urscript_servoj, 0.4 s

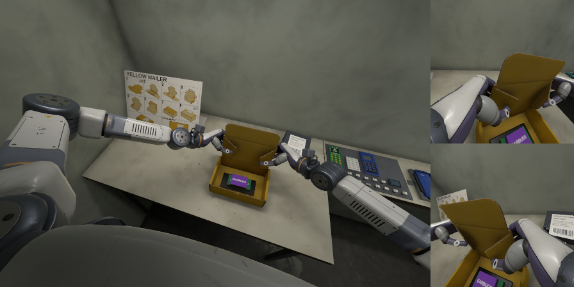R joints 39 46 -67 103 60 -19 61, 527 -43 1018, -9 81 -58, 99 11 0, 34, tips 15 12 124, 21 63 125, 4 59 126, -12 58 122, -28 59 109. L joints 73 53 -112 104 131 8 9, 524 86 1015, -6 -81 -58, -100 8 0, 16, tips 16 -31 122, 21 -62 124, 4 -61 124, -13 -63 122, -27 -64 109. Torso joints 861. Head 18 52. Camera 122 23 1565, 58 19 -79, 31 -95 0
servoj([0.6893, 0.8104, -1.1677, 1.7903, 1.0450, -0.3333, 1.0602]) # right
rq_move(164) # right
set_thumb([0.015, 0.012, 0.124]) # right
set_index([0.021, 0.063, 0.125]) # right
set_middle([0.004, 0.059, 0.126]) # right
set_ring([-0.012, 0.058, 0.122]) # right
set_little([-0.028, 0.059, 0.109]) # right
servoj([1.2676, 0.9169, -1.9542, 1.8094, 2.2830, 0.1327, 0.1484]) # left
rq_move(212) # left
set_thumb([0.016, -0.031, 0.122]) # left
set_index([0.021, -0.062, 0.124]) # left
set_middle([0.004, -0.061, 0.124]) # left
set_ring([-0.013, -0.063, 0.122]) # left
set_little([-0.027, -0.064, 0.109]) # left
set_torso([0.861])
set_head([0.3152, 0.9085])

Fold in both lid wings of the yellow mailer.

servoj([0.6820, 0.8067, -1.1579, 1.7904, 1.0285, -0.3386, 1.0724]) # right
rq_move(255) # right
set_thumb([0.017, 0.048, 0.117]) # right
set_index([0.019, 0.038, 0.117]) # right
set_middle([0.004, 0.048, 0.121]) # right
set_ring([-0.012, 0.051, 0.122]) # right
set_little([-0.027, 0.053, 0.109]) # right
servoj([1.2771, 0.9136, -1.9672, 1.8121, 2.2916, 0.1432, 0.1466]) # left
rq_move(255) # left
set_thumb([0.015, -0.043, 0.119]) # left
set_index([0.021, -0.050, 0.121]) # left
set_middle([0.005, -0.049, 0.121]) # left
set_ring([-0.013, -0.055, 0.122]) # left
set_little([-0.028, -0.055, 0.109]) # left
